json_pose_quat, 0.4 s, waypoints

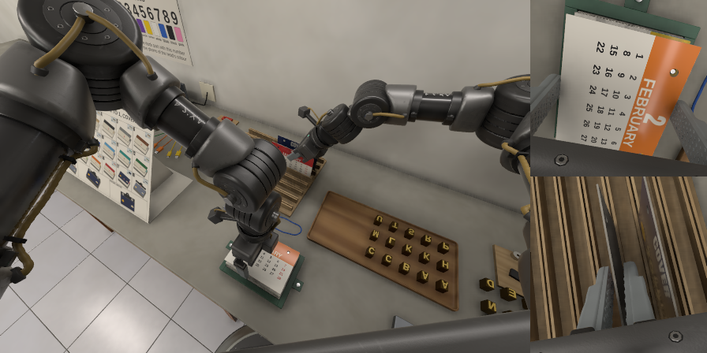R 624 -153 93, 38 43 -82, 77 -63 3, 12. L 331 -12 66, 0 0 -100, 81 -59 0, 104. Base. Head -6 50. Camera 127 -8 586, 64 -7 -76, -11 -99 0
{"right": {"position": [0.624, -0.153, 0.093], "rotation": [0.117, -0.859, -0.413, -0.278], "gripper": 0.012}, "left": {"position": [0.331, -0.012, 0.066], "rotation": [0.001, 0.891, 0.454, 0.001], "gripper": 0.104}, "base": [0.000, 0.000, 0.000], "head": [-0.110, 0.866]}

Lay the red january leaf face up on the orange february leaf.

{"right": {"position": [0.624, -0.153, 0.092], "rotation": [0.117, -0.861, -0.411, -0.277], "gripper": 0.000}, "left": {"position": [0.331, -0.012, 0.050], "gripper": 0.098}, "head": [-0.111, 0.866]}
